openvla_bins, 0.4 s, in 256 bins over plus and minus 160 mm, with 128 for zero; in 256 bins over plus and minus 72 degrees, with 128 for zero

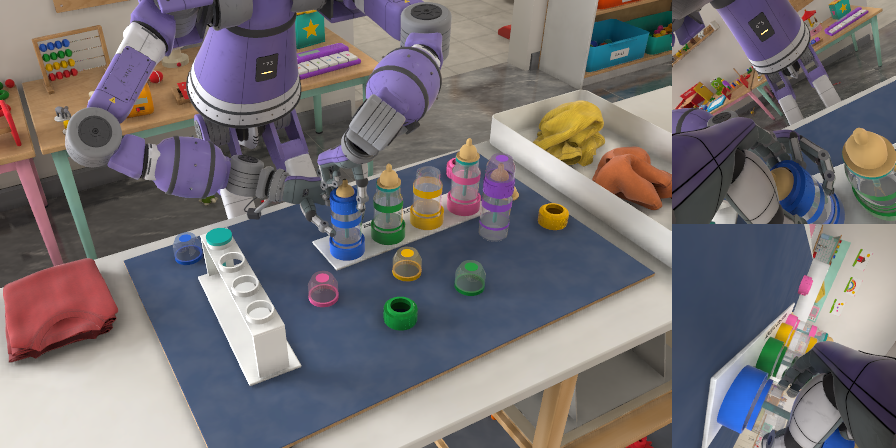R 16 -1 1313, 61 65 -46, 78 -39 48, 50, tips 16 14 124, 23 79 125, 6 79 126, -10 43 56. L 19 -52 1268, 5 82 58, 65 41 -64, 63, tips 15 -7 124, 25 -84 126, 7 -85 126, -10 -42 58. Base. Camera 841, -4 -81 -58

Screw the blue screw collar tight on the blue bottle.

128 128 128 128 128 128 93 128 128 128 128 128 128 128 128 128 128 128 128 128 129 127 125 64 82 183 128 127 128 128 128 128 128 129 128 128 129 132 128 128 128
